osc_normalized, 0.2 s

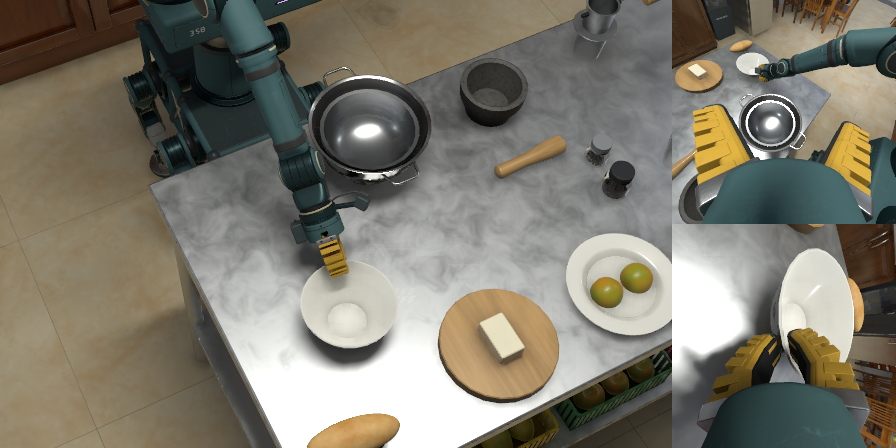R 812 -112 66, 74 3 -67, 64 -35 69, 12. L 501 173 410, 47 -73 -50, -84 -55 1, 87. Camera 1580 -590 1695, -45 27 -85, 46 89 4

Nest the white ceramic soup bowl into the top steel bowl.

[0.000, 0.000, 0.000, 0.000, 0.000, 0.000, 1.00, 0.000, 0.000, 0.000, 0.000, 0.000, 0.000, -1.00]
